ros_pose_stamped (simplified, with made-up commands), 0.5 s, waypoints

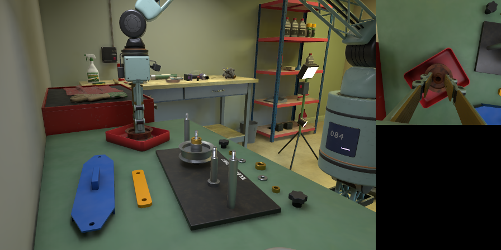R 884 -289 65, 0 0 -100, 18 98 0, 44. Camera 1119 573 314, -43 -86 -28, -89 45 0
pose: {position: {x: 0.8837, y: -0.2888, z: 0.0651}, orientation: {x: 0.089, y: 0.996, z: -0.001, w: 0.001}}
gripper: {position: 0.0435}

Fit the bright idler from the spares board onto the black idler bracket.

pose: {position: {x: 0.8838, y: -0.2718, z: 0.0923}, orientation: {x: 0.085, y: 0.996, z: -0.001, w: 0.002}}
gripper: {position: 0.0464}
